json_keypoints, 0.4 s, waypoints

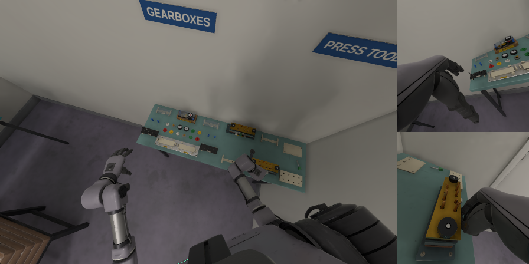R 162 -393 38, 6 -21 -98, -82 -57 8, 1, tips 14 38 124, 22 60 126, 5 48 122, -12 43 56, -28 40 51. L 432 279 231, 21 -9 -97, -94 24 -22, 96, tips 15 12 123, 26 -105 124, 5 -106 125, -16 -106 122, -40 -102 103. Base. Camera 211 -18 932, 34 -12 -93, -35 -94 0
{"right": {"points": [154.5, -367.6, 154.8, 170.2, -387.3, 37.0, 153.1, -399.2, 38.5], "thumb": [13.8, 38.0, 123.5], "index": [21.5, 59.6, 126.4], "middle": [5.0, 48.0, 122.2], "ring": [-11.8, 42.6, 55.5], "little": [-27.7, 39.9, 50.6]}, "left": {"points": [407.4, 289.9, 347.8, 377.4, 293.5, 218.0, 487.0, 265.5, 243.8], "thumb": [15.0, 12.0, 123.1], "index": [25.9, -105.4, 124.4], "middle": [5.0, -106.2, 125.3], "ring": [-16.1, -106.4, 121.7], "little": [-39.7, -102.0, 103.2]}, "base": [0.0, 0.0, 0.000]}

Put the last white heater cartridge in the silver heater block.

{"right": {"points": [157.1, -369.8, 154.6, 175.1, -391.7, 37.6, 158.8, -403.2, 38.9], "thumb": [17.3, 58.6, 114.7], "index": [20.5, 43.8, 120.4], "middle": [5.0, 41.4, 118.6], "ring": [-11.5, 41.8, 56.0], "little": [-27.4, 39.8, 50.9]}, "left": {"points": [410.5, 286.7, 348.1, 380.9, 289.9, 218.2, 490.4, 262.0, 244.3]}, "base": [0.1, -0.2, 0.000]}
